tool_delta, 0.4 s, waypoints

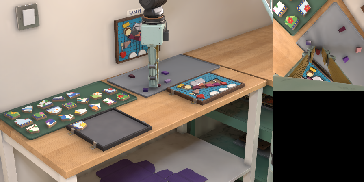R 55 690 1719, 0 100 0, 16 0 99, 33. Camera 723, -1 39 92, 100 2 0

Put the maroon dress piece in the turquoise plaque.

R500500500500500501482
